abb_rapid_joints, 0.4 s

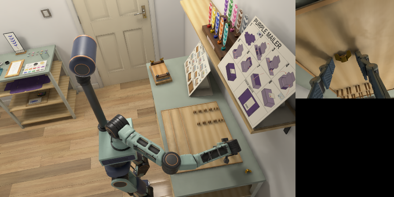R joints 51 97 87 64 -66 77 -79, 635 -69 31, 2 50 -87, -100 5 1, 54. Torso joints 425. Base. Camera 220 -791 1399, 1 68 -73, 98 -14 -12
MoveAbsJ [50.8,97.3,87.0,63.5,-65.6,77.0,-78.5], vmax, fine, tool0;
g_MoveTo 53.6;
Set_torso [425.2];
Set_base [0.0,0.0,0.0];

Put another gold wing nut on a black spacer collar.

MoveAbsJ [50.8,97.2,86.9,63.7,-65.7,76.9,-78.4], vmax, fine, tool0;
g_MoveTo 23.6;
Set_base [0.0,0.1,0.0];
